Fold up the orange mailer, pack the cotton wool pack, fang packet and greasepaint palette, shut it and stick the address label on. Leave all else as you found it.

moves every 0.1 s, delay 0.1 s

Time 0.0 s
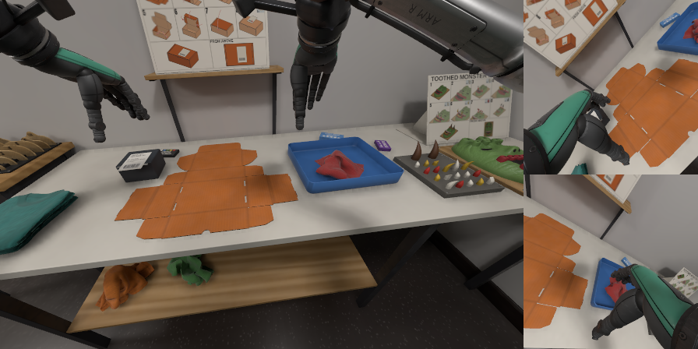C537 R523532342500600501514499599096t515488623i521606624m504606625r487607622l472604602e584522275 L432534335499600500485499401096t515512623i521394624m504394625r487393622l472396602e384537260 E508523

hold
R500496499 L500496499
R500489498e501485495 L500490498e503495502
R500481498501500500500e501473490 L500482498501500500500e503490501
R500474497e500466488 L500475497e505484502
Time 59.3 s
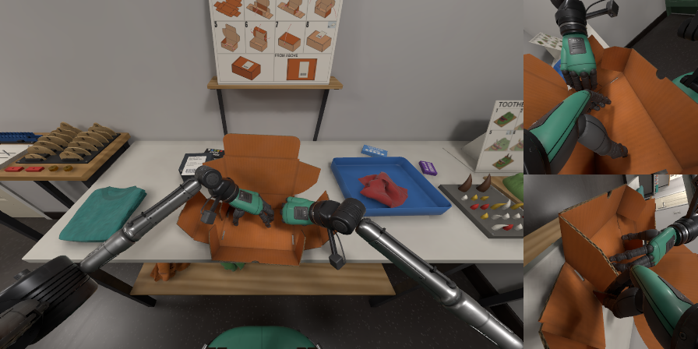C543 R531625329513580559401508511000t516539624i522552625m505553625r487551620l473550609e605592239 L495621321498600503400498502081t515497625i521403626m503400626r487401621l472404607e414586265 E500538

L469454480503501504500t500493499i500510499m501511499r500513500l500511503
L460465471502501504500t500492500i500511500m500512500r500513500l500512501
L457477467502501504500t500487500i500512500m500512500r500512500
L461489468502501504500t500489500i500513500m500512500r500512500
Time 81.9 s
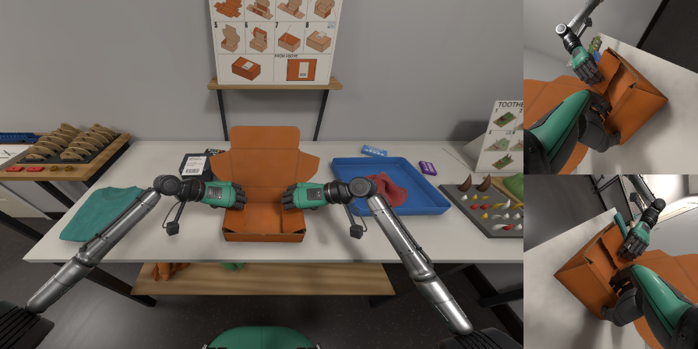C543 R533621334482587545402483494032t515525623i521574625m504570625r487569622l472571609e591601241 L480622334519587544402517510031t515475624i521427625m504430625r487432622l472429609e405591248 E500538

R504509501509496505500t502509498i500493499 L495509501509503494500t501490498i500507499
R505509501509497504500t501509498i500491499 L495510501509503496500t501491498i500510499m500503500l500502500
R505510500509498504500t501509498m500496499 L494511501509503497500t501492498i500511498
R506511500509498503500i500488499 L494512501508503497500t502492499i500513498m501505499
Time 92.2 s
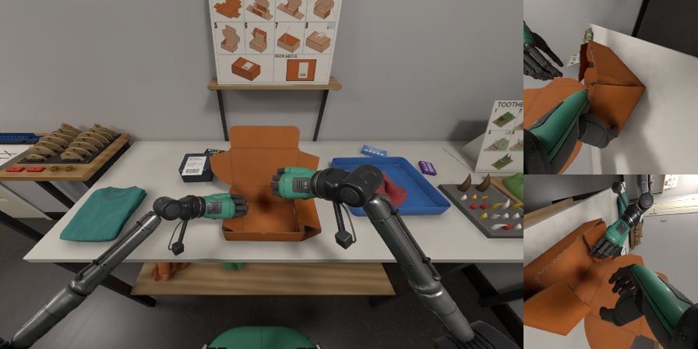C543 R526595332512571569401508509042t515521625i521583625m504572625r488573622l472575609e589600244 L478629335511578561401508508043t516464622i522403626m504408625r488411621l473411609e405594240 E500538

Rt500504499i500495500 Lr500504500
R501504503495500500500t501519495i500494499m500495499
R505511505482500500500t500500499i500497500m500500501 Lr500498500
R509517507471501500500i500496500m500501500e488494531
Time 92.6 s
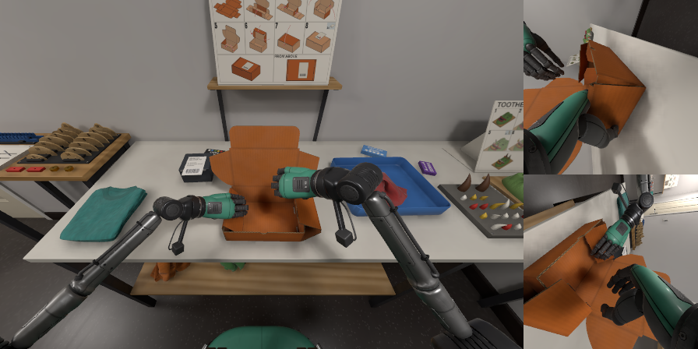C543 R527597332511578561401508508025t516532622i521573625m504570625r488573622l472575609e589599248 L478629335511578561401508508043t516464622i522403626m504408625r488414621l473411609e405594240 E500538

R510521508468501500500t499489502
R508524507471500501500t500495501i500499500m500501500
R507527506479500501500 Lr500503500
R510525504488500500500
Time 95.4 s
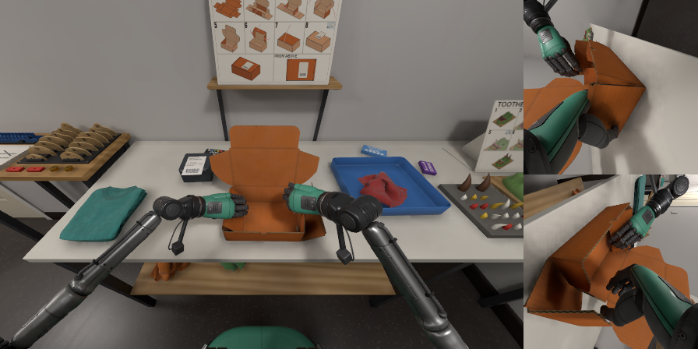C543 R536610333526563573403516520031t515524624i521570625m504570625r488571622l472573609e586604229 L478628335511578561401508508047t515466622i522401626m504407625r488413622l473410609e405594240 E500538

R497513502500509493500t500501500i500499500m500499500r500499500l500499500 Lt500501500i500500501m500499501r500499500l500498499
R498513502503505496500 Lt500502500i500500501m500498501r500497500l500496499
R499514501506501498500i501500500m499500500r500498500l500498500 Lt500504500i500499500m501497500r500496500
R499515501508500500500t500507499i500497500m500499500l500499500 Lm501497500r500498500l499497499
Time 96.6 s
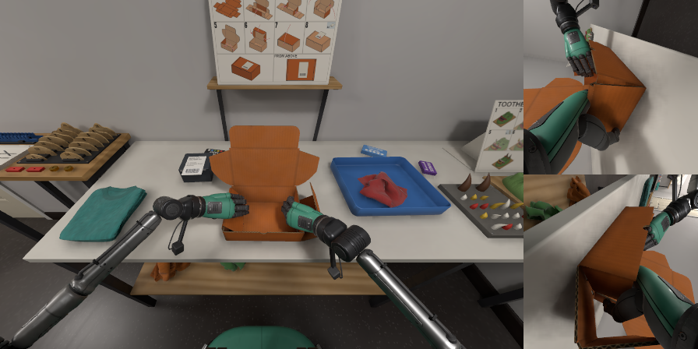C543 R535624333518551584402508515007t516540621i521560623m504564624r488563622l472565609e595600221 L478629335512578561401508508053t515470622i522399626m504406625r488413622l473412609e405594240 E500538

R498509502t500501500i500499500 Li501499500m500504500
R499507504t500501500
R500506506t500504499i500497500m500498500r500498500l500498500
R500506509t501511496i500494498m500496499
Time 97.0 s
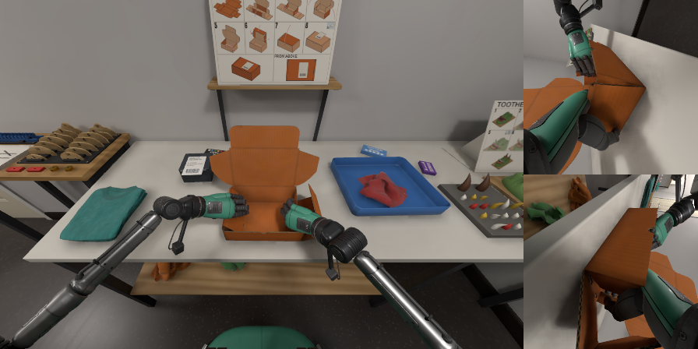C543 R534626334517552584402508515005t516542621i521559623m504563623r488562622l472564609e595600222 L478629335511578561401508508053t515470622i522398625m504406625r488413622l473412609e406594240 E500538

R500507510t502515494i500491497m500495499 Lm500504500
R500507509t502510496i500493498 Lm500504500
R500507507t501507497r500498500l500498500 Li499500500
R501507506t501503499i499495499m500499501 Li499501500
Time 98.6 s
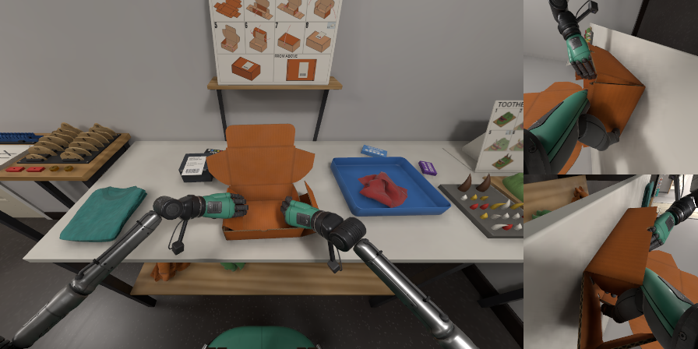C543 R534627336514559579401510510019t515528625i521562626m504562625r488563622l472565609e598598228 L478629335511579561401508507050t515471623i521404626m504409624r488413622l473412609e405594240 E500538

R499508501t501502500 Lt500498500
R499509502
R500509503t500503499
R500509505 Lt501497499i501501500m499500500
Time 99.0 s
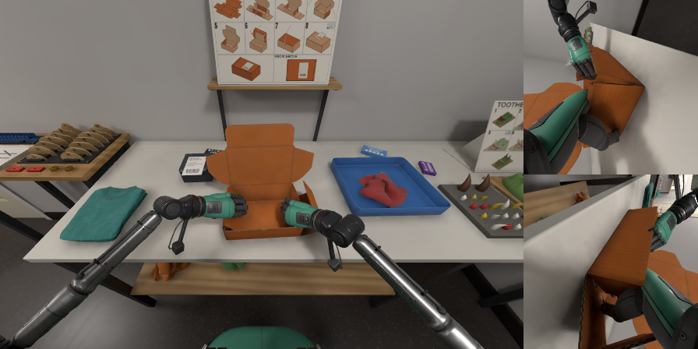C543 R534629336513561578401509510018t515529625i521562626m504562625r488563622l472565609e598599230 L478629336510579561401507507050t515471623i521404626m504408625r488413622l473412609e406594241 E500538

R500509507
R500509508 Lm500499500
R501509508t500501500 Lt501497499
R501509508 Li500500501
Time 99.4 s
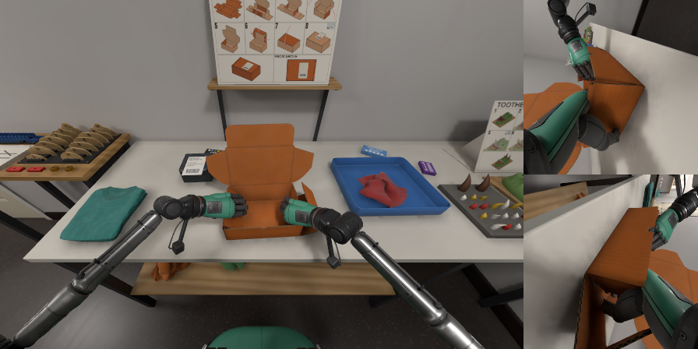C543 R533629338513563577401509509016t515531624i521562626m504562625r488563622l472565609e597599232 L478629336510579561401507507050t515471622i522404626m504408625r488413622l473412609e406594240 E500538

R501509508 Lm500501499
R501509507 Lt501497499i500501500m500502499
R501509506 Lm500503500
R501509505 Lt501496499
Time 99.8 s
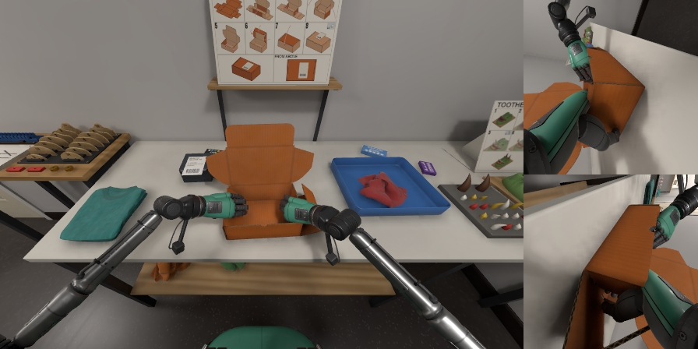C543 R533629340513563577401510509015t515532624i521562626m504562625r488563622l472565609e597599233 L478629336510579561401507507049t515471622i522404626m504409625r488413622l473412609e406594241 E500538

R501509505
Lt501495499i499501500m500502500
hold
Ri500498500r500498500l500499500
Ri500494500m500496501r500495500l500495500 Lt501494498m500503500
Rr500495500
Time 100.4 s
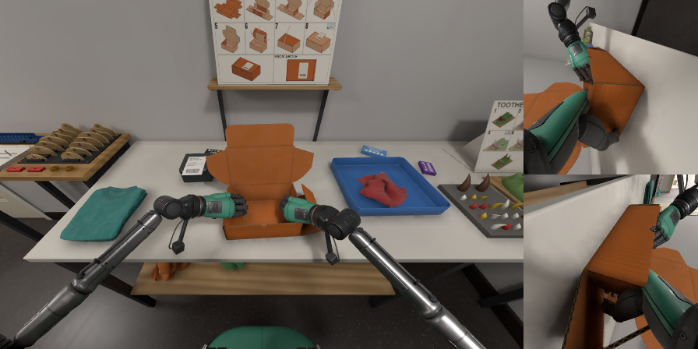C543 R533629340513563577401510509014t515532624i521560626m504562625r488561622l472564609e597599234 L478629336510579561401507507048t515470622i521404626m504410625r488413622l473412609e406594241 E500538

Ri500493500m500495500r500494500l500495500
Ri500493500m500494500r500494500l500495500 Lt501494498m500503500
Rm500494500r500494500l500495500 Lt501493498
Rm500494500r500495500l501495500 Li501500500
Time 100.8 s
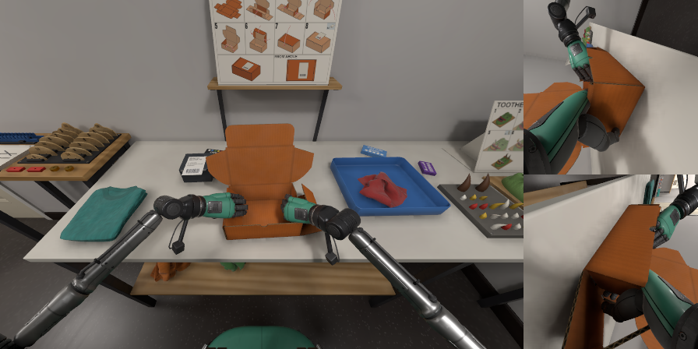C543 R533629340513563577401510509007t515532624i522552626m504554626r488554622l472557609e597599234 L478629336510579561400507507048t515470622i521404626m504410625r488413622l473412609e406594241 E500538

Rt500506499i499495498m500499499r500493500l501492500 Lm500503500
Rt501518495i499490496m500498498 Lt502493498
R502510505501499499500t503529488i498485493m501495496r501495498
R502511504500497499500t504534483i498483491m501493496r501493496 Lt502492498
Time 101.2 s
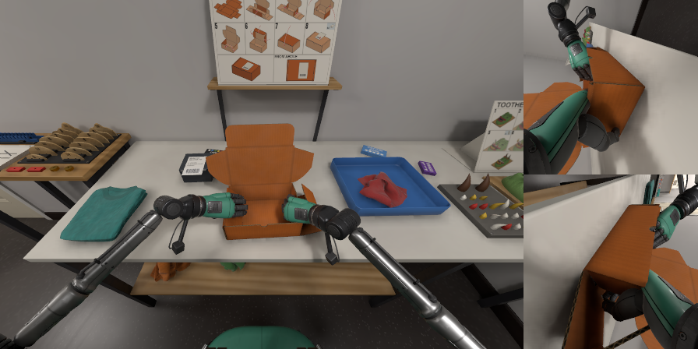C543 R533629340513563576401510508000t515535624i522548625m504551624r487550623l473549609e597599234 L478629336510579561400507507048t516470622i522404626m504410625r488413622l473412609e406594241 E500538

R502512504499498500500 Lm500504500
R502513504498499500500r501494497
R502514505498499500500
R502515505497500499500
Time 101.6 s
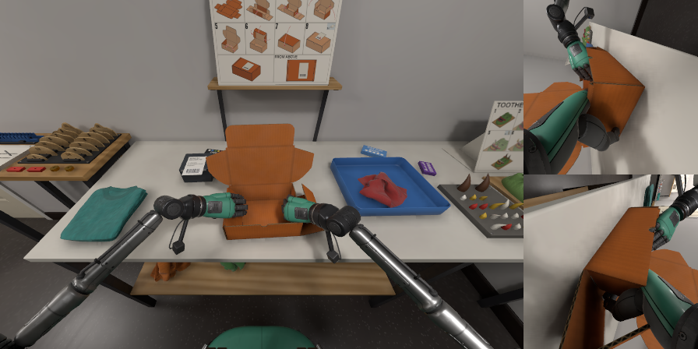C543 R533630340511565575401510506000t514537623i521549625m505550623r487549622l473549609e598598236 L478629336509579561400507507047t516469622i522404626m504411625r488413622l473412609e406594241 E500538

Li499501500
Li499503500
R503514504499500500500 Lt502492498i500504500
Li500504500
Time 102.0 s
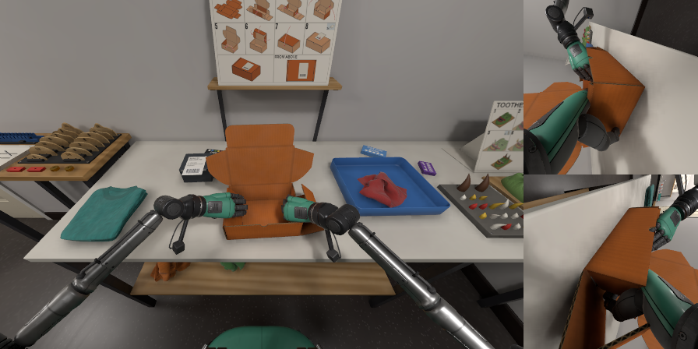C543 R533630340511566574401510506000t513537623i521549625m505550623r487549622l473549609e598598237 L478629336509579561400507507046t516469622i521406626m504412625r488413622l473412609e406594241 E500538

hold
Li500503500m500502500
Rt506529486r501495498 Li500503500m500501499
R503512505500500500500t503515495i499492497m500498499r501497499 Lt502491497
R503509505503500500500t500499500i500501500m500500501r501500500 Li500504500
R503507505504500500500m500501500r500501500l500501500
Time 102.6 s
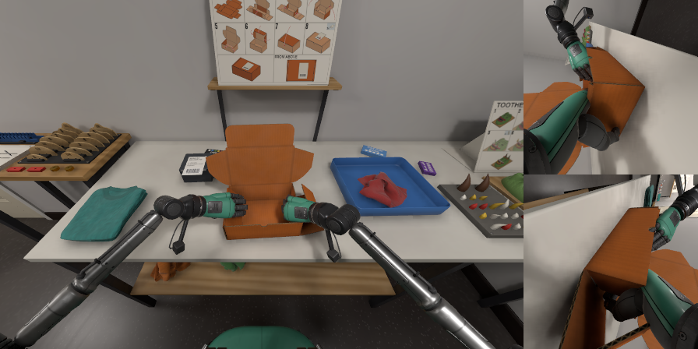C543 R533630340511566574401510505000t513537623i520549625m505550623r487550622l473549609e598598236 L478629336509579561400507507045t516469622i522407626m504412624r488413622l473412609e406594241 E500538

Rt500499500i500501500m500502500r500502500l500502500
R502508504502500500500t500499500i500502500m500503500r500503500l500503500 Lm500500501
Rt500498500i500503500m500504500r500504500l500504500 Li499504501
Rt501494500i500513500m500508501r500511500l500508500 Li499505501
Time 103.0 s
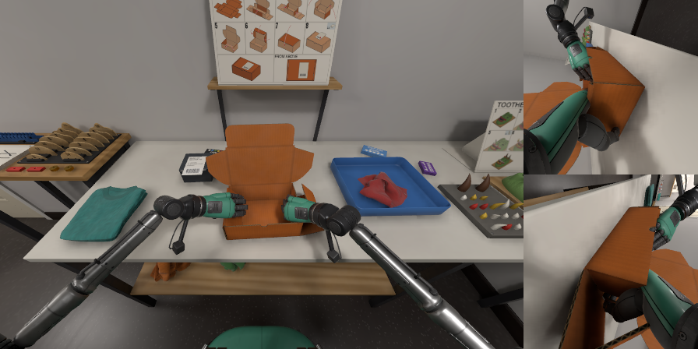C543 R533630340512565575401510506003t513534623i521551625m505553624r488552622l473551609e598598236 L478629336509579561400507507045t516469622i522408625m504412625r488413622l473412609e406594241 E500538

Rt501494500i500511500m500508501r500511500l500510500
Rt502494501r500508499
Ri501504501m499503501l500507500 Lm500499500
R501506504504499500500t502498501i501503501 Lt501491498
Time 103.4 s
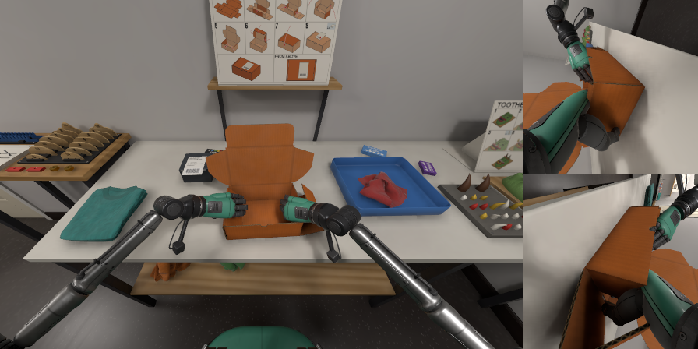C543 R533630340512565575401510506019t515527624i521561625m505561625r487563622l473561609e598598236 L478629336509579561400507507044t516469622i522408626m504412625r488413622l473412609e406594241 E500538

R501505504507499500500t501506499i500501500r500495500l500498500e498503491
R501503505509500501500t501513498i500497499m500498499r500494500e498503489 Li500505500m500500499
R501503505509500501500t501517496i499493498m500497499l500496500e500502490 Lm500502500
R501503504509499500500t501516496i500493498m500496499 Li500506500
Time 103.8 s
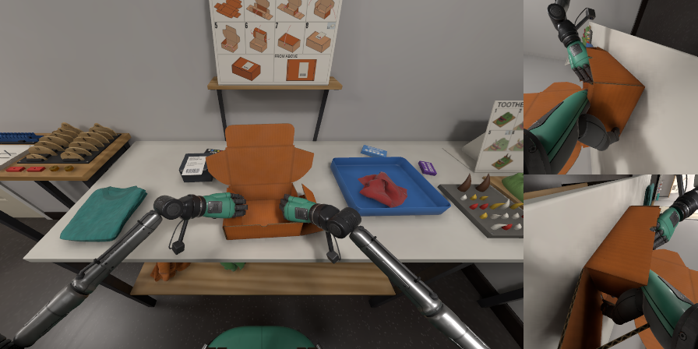C543 R533629341511560579401509507012t516534623i521560624m504561625r487559621l473561609e597599233 L478629336509579561400507507045t516469622i522408626m504411625r488413622l473412609e406594240 E500538

R501503504509499500500t499494502i500503501m500501501r500502500l500503500 Lt502491497m500502500
R501504503m500497501r500496500l500495500
R501505502505499500500m500497501l500495500
Rm500495500l500495500 Lt501491497i499505501m500501500
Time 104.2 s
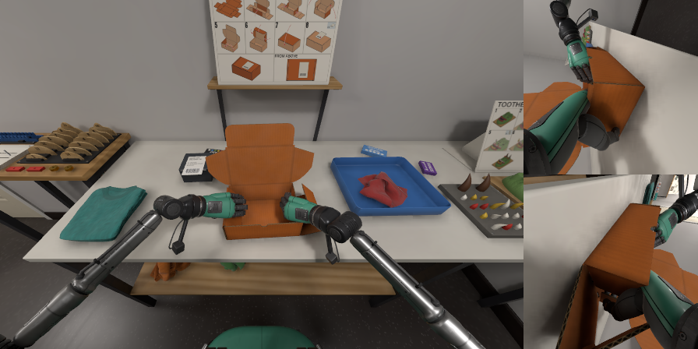C543 R533627341511555583401509508013t515532624i521561625m504558625r487557621l473559609e597599232 L478629335509579561400507506043t516469622i522409626m504413625r488413622l473412609e406594240 E500538

Rm500495500r500495500l500496500
Rm500495500
Rt501511497i500497499m500499499r500501500l500501500 Lm500502500
Rt502524492i500490497m501497497r500502500l500502500
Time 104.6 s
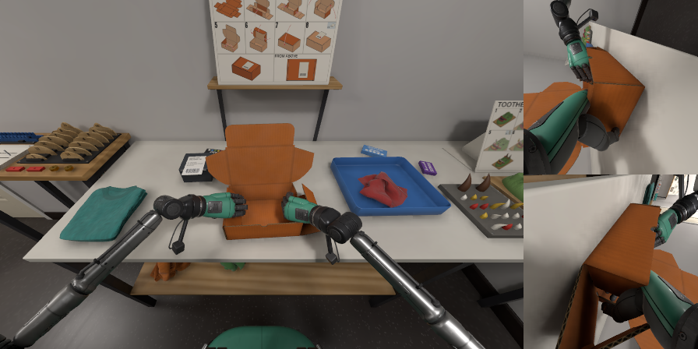C543 R533627341511554583401509507012t515530625i521562625m504552625r487551621l472553609e597599232 L478629335509579561400507507044t515469622i522409626m504413625r488413622l473412609e406594240 E500538

Rt504534485i499484494m501494496
Rt504529486i499486494m501491495r501496498
Rt503525488i499488495m501487494r501493497l500499500
R502507502502500501500 Lt502491497
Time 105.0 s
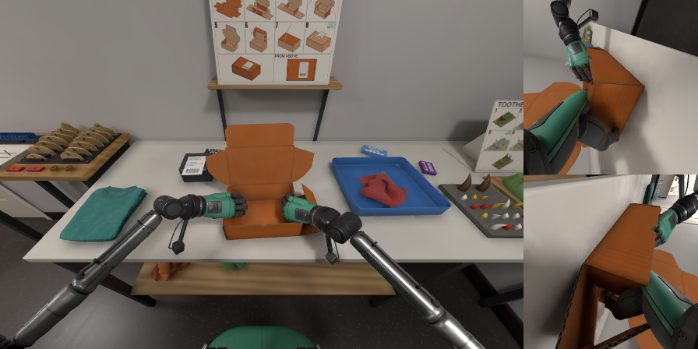C543 R533627341511554583401509507000t516542622i520555623m505554625r487554622l472556609e597599232 L478629335509579561400507507043t515469622i522409626m504413625r488413622l473412609e406594240 E500538

R502509502501500501500
R502510501500500500500t503525487
R502511501498500500500 Li500505500
R502512501498500500500
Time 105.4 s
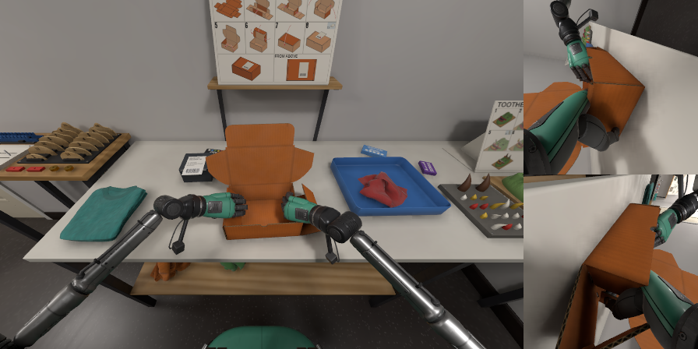C543 R533627342511555583401509507000t515541622i520554623m507554625r487553621l472555609e598599233 L478629336509579561400507507043t516469622i522409626m504413625r488413622l473412609e406594241 E500538

R502513500498500500500 Lt502490498
Rt505527485m498491495r501496499 Li499504500
R502513500498500499500
hold
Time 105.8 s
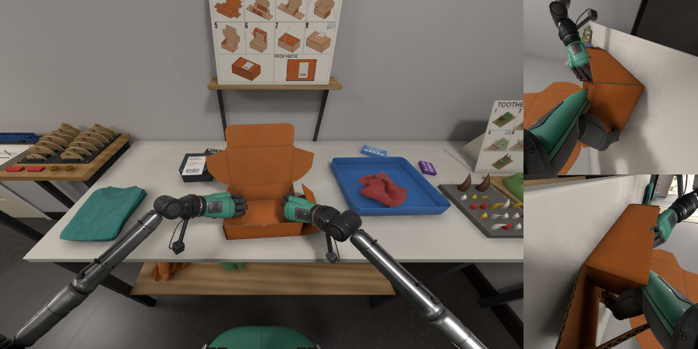C543 R533627341511557582401509507000t514542622i520554623m505554625r487553622l472555609e598598233 L478629336509579561400507506043t516469622i522409626m504414625r488413622l473412609e406594241 E500538

R502513501499500500500
hold
Lt502491497i499504500
hold
R502512501 Lt502490497i499505500m500502500r500501500l500501500
R502510501 Lt501505500i499498500m501496500r500496500l500496499
R502509501 Lt501517502i499495501m501495501r500495500
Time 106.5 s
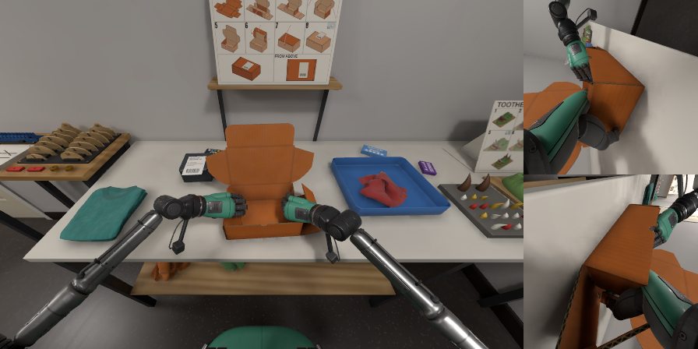C543 R533628341511557581401509507000t513542622i519554623m504554625r487554622l472555609e598598233 L478629336509579561400506506043t516469622i521409626m504414625r488413622l473413609e406594241 E500538

Lt501526502i499494500m501495500l500496499
Lt500524502i500495500m500498500l500498499
Lt499514500
Li501500500
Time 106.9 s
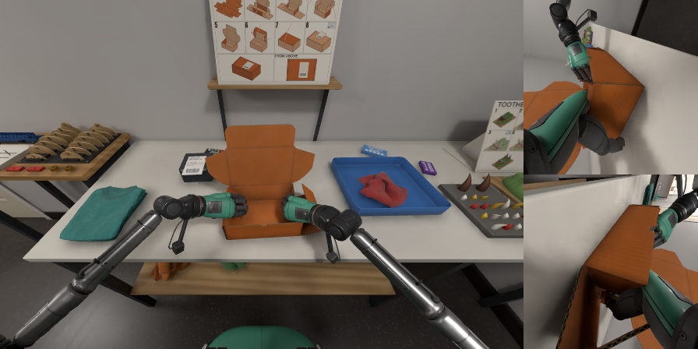C543 R533628341511558581401509507000t514542622i519554623m504554625r488553622l472555609e598598233 L478629335510579561401507507075t516495625i521402626m505408625r487408622l473408608e406594240 E500538

Li500503500
Li500504499
R502509501499500500500 Li500504499
R502510501498500500500
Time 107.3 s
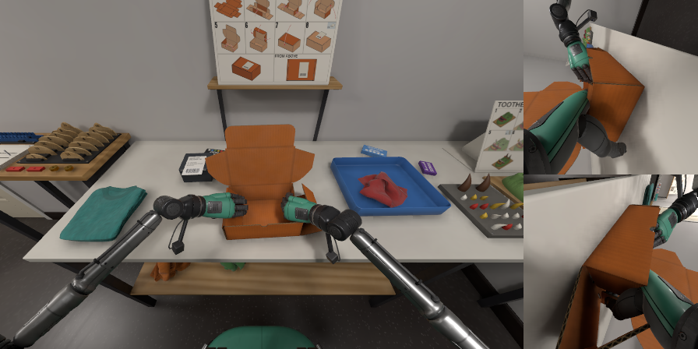C543 R533628341511558580401509507000t514542622i519554623m504554625r488553622l472555609e598598233 L478629335510579561401507507075t516497624i521405625m504408625r487408622l473410609e406594240 E500538

R503511501497500500500 Li500502500
R503512501496500499500
R502512501496500499500t504527486
hold
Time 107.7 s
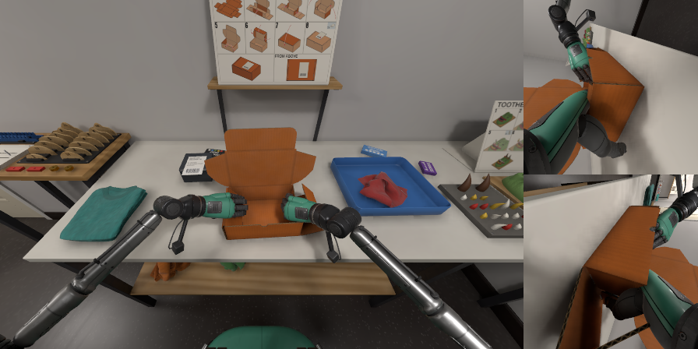C543 R533629341511562577401510506000t514542622i519554623m504554624r488553622l472555609e598598235 L478629336510579561401507507075t516497624i521406625m504408625r487408622l473410609e406594240 E500538

Li500502500
R503509502 Li500502501
hold
Lt499494500i500502500m500505500r500505500l499504500
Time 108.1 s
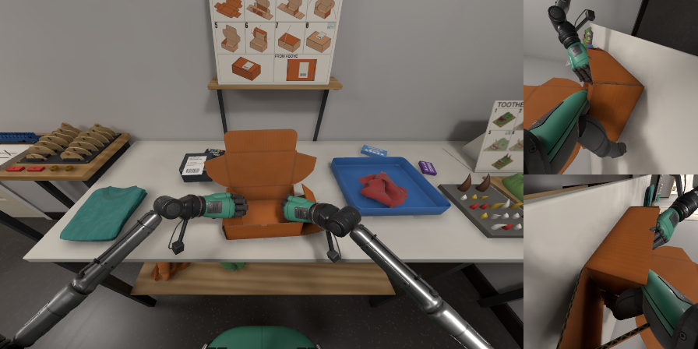C543 R533629340511563577401510506000t514542622i519554623m504554624r488553622l472555609e598598235 L478629335511579561401508507075t516497624i521407626m504408625r487408622l473410609e406594240 E500538

L498508501502500500500t499488500i500499500m500511500r500511500l499510500
L497508501502499500500t500487500m500512500r500512500l499510500
L497508501502498500500t500488500m500499500r500512500
L496508501t500490500r500512500l500507499
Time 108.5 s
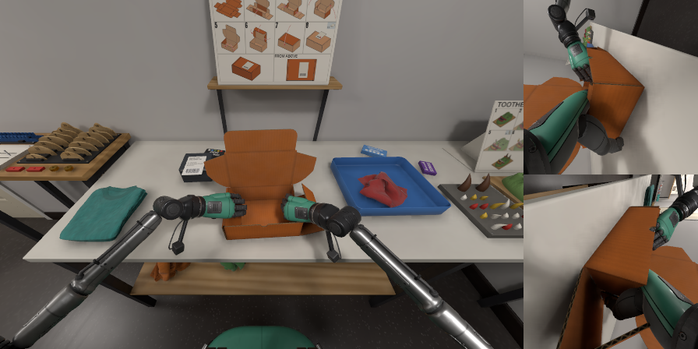C543 R533629340511563577401510506000t514542622i519554623m504554624r488553622l472555609e598598235 L477629335509579561400508505058t515484624i521406626m504416626r488421622l472421609e406594240 E500538

L496508501502499500500t500491500i500499500r500512500l500511500
L496508501502498501500t500491500r500500499l500512500
Lt500491500r500498499l500511500
L495508501503499500500t500491500l500505500
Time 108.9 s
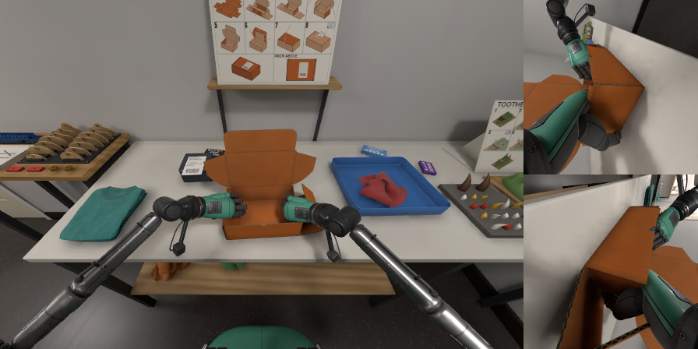C543 R533629340511563577401510506000t514542622i519554623m504554624r488553622l472555609e598598235 L477629335507579561400507502050t515473624i521405626m504412625r487423622l472434609e406594239 E500538

L495508501503499499500t500500499i500502500m500502500r500491500l500480500
L495508501502499500500t501487495i500511500m500507499r500493500
L496508501t503473488i499520500m500512498
Lt505463481i499526498m500516497r500503500l501497499
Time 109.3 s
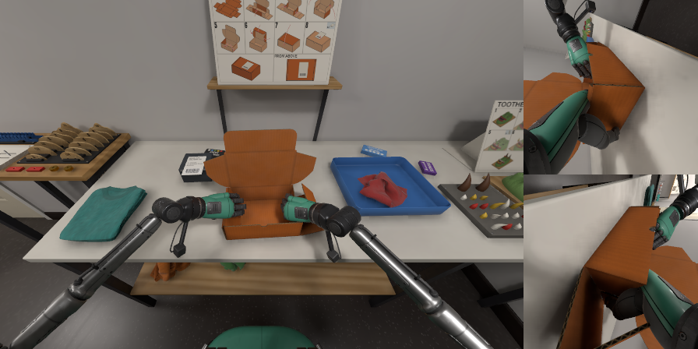C543 R533629340511563577401510506000t514542622i519554623m504554624r488553622l472555609e598598235 L476629335505579561400506500034t516464622i521413626m504417625r487416621l472415610e406595238 E500538

Lt504468483i499520499r501506500l500501500
Lt505464480i500517497m500511498r501506500l500502500
Lt504465481i500515496m500509499r500506499l500502500
Lt505464480i500515496m500508499r500506499
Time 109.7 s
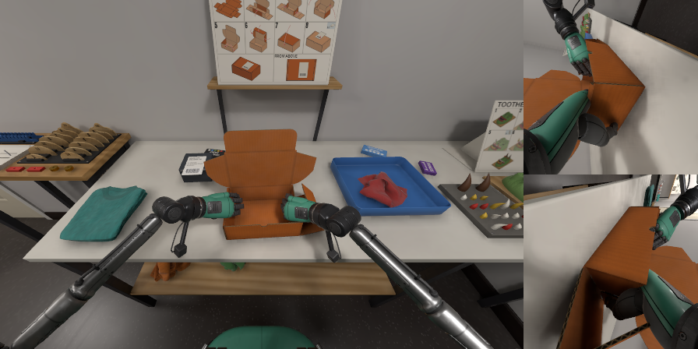C543 R533629340511563577401510506000t514542622i519554623m504554624r488553622l472555609e598598235 L475629336501579561400504497012t517458621i521431624m504432622r488423621l473417609e406595238 E500538

Lt505464479m500506499r500506499l500502500
Lr500505500
Lr500504500l500502500
Lr500504500
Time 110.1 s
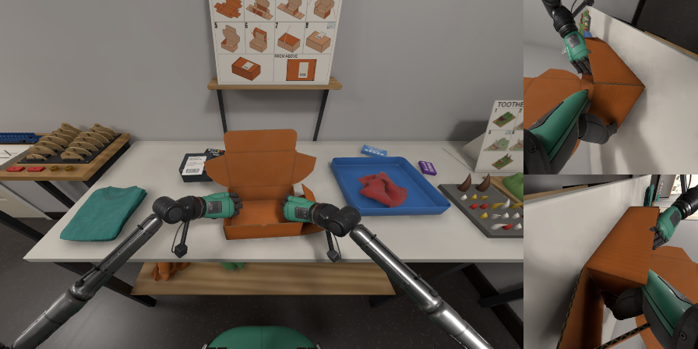C543 R533629340511563577401510506000t514542622i519554623m504554624r488553622l472555609e598598235 L475629336500579561400503495007t517457622i521435623m504435622r488429621l473419609e406595238 E500538

Ll500502500
Lr500498501
Lr500495501l500502500
L501511501
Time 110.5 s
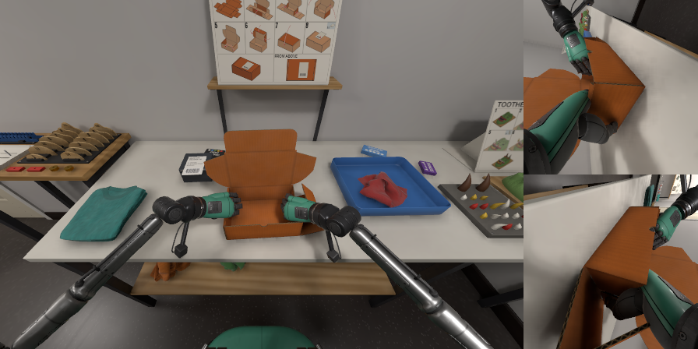C543 R533629340511563577401510506000t514542622i519554623m504554624r488553622l472555609e598598235 L475629336500579561400503495007t517457622i521435623m504435622r488429621l473421609e406595238 E500538

L501512501503505497500r500499500l500502500
L502513501r500506499
L502514501502505498500r500506499l500502500
L502515501r500501500
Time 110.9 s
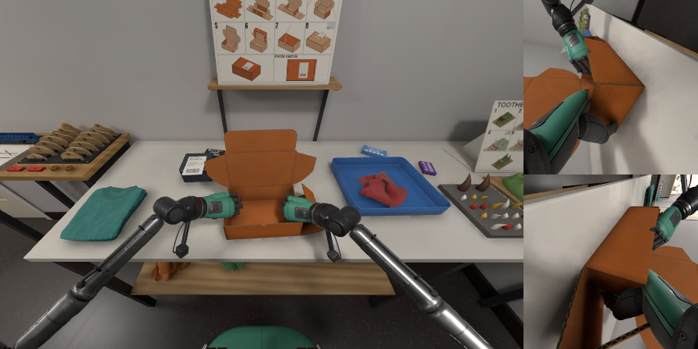C543 R533629341511563577401510506000t514542622i519554623m504554624r488553622l472555609e598598236 L475629336498579561400502494006t516456622i521436623m504435622r488432621l473423609e407595239 E500538

L502516501503504499500r500495501l500502500
L503517501503503500500
L503517501502503500500t505466479l500502500
L504518501502503500500m500502500r500503499
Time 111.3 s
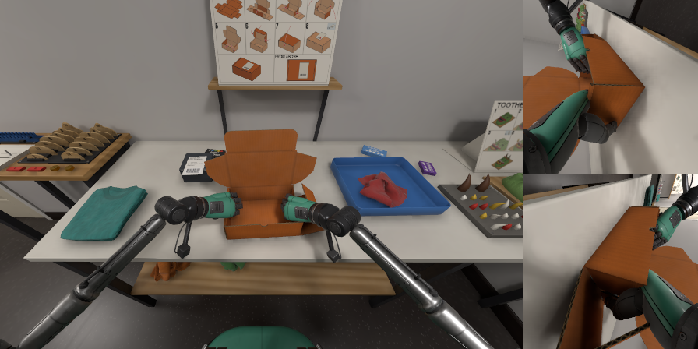C543 R533629341511563577401510506000t514542622i519554623m504554624r488553622l472555609e598598236 L475629336495580560400500492004t516455621i521437623m504436622r488427622l473425609e408596239 E500538

L504518501503503500500r500505499l500502500
Lr500504499
Lr500498501
Lr500496501
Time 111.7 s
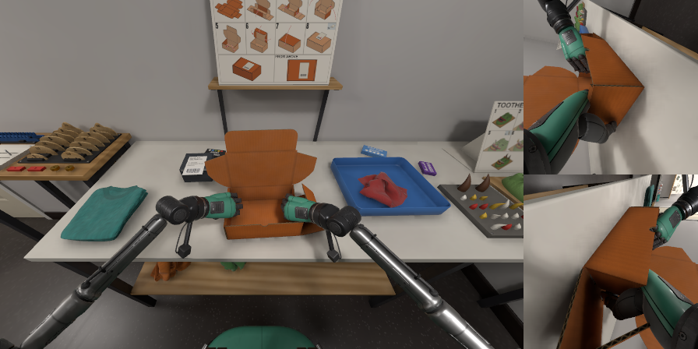C543 R533629341511563577401510506000t514542622i519554623m504554624r488553622l472555609e599598236 L475629336495580560400499492004t515455621i521436623m504436622r488431621l473427609e409596239 E500538

hold
hold
Rt505525487i501489495 L503514501503505498500t505470482i500504499r500502499l500499500
Rt505522489i501491496m500492497 L501511501503507496500t504474485i500501499m500500501
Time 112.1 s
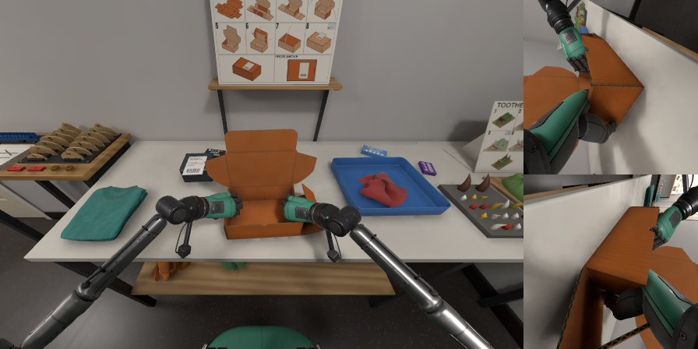C543 R533629341511563577401510506000t514542622i520554623m504554624r488553622l472555609e598598236 L475629336496580560400500493004t515455621i521436623m504436622r488428621l473427609e408596239 E500538

R503508503501501500500t504520491i500492497m500493498 L501509501504508494500t504477488i500499500m500499500
R503508503502501500500t504519492i499493497r500497499 L500506501504509492500t503479489i500498500m500498500
R503507503t503518492i499494497 L500506501t503480490i500498500m500498500r500499500
R503508503502500500500t504518493m501494498 Lt502480491i500499500
